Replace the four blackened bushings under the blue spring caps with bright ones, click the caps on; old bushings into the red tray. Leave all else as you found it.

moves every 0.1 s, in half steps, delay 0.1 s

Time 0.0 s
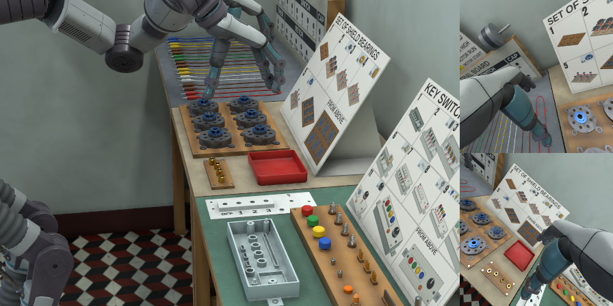C523 R505623626501600500592499539119t521486652i530630654m506630655e411483590 L509638755500600500408500460119t521513652i530370654m506370654e421654808

hold
B495500500
B482500500
B469500500
B463500500
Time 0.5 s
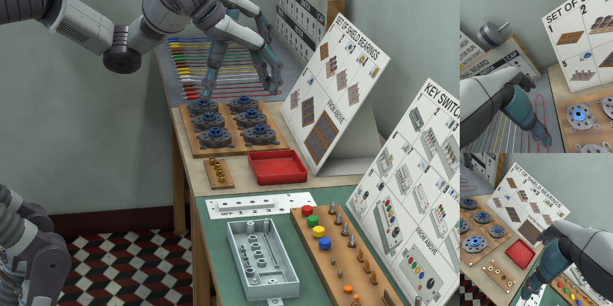C523 R500624624500600500592500539119t521486652i530630654m506630655e405483587 L505639753499600499408499460119t521513652i530370654m506370654e415654806

B468500500
B483500500
hold
hold
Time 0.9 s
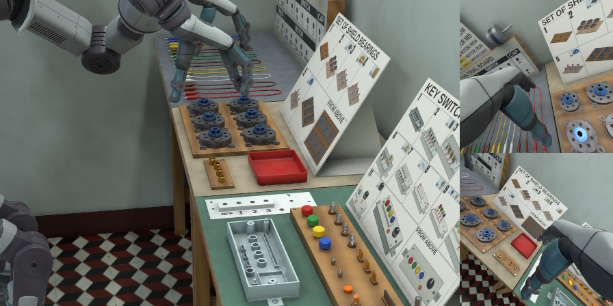C523 R489622619501600500592499539119t521486652i530630654m506630655e396484583 L494637748501600500408501460119t521514652i530370654m506370654e407654802

hold
hold
hold
hold
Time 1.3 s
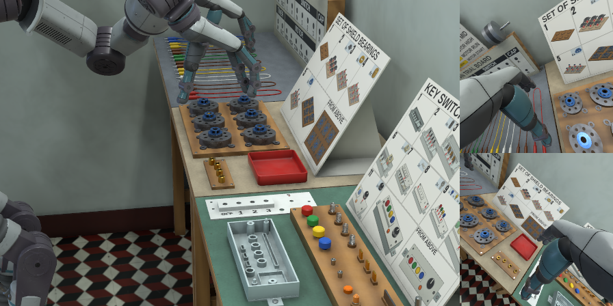C523 R492623620501600500592500539119t521486652i530630654m506630655e398483584 L496638749499600500408499460119t521514652i530370654m506370654e408654802

hold
hold
hold
hold
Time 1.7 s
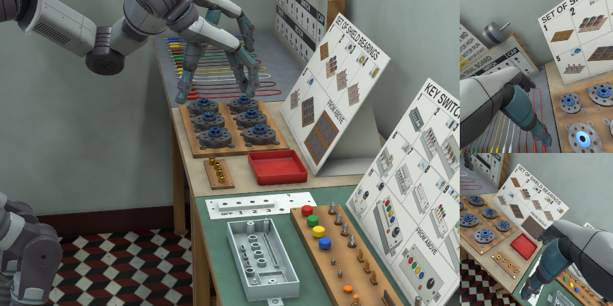C523 R492623620501600500592500539119t521486652i530630654m506630655e397483584 L496638749499600500408499460119t521514652i530370654m506370654e408654802

Lm500501500
Li498500500m500515501
Li495500500m500553484
Li493500499m502570455
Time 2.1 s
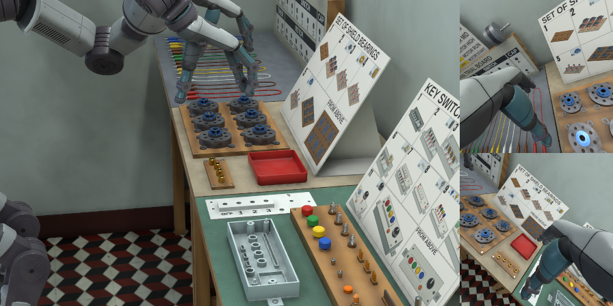C523 R491623620501600500592499539119t521486652i530630654m506630655e397483584 L496638749500600500408500460112t521514652i528371654m506392653e408654802

Li494500499m503553446
Lm502522460
hold
Lm500502492
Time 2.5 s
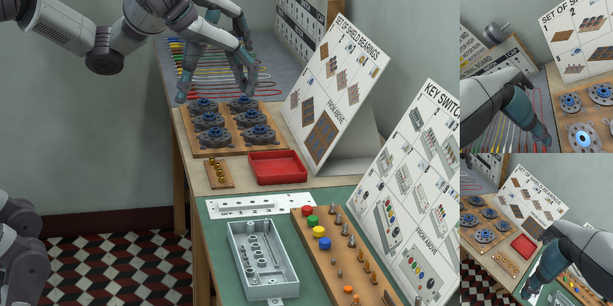C523 R491623620501600500592499539119t521486652i530630654m506630655e397483584 L496638749500600500408500460085t521514652i522371653m508445598e408654802

Lm500500495
hold
hold
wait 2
Ri498500500m500484500
